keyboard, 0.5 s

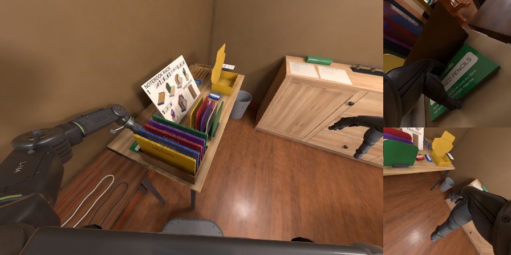R 451 312 213, 0 100 0, 5 0 100, 81, tips 13 -10 103, 18 89 104, 3 90 105, -11 90 102, -24 88 86. L -265 597 424, 6 98 16, -92 0 39, 81, tips 12 4 104, 18 -92 101, 3 -92 102, -10 -92 101, -24 -89 85. Base. Head 3 50. Camera 608, 0 76 64, 100 0 0

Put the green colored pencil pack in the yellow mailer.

L> r15 x12 thumb 0 -7 2 index 0 7 3 middle 0 8 3 little 0 5 4
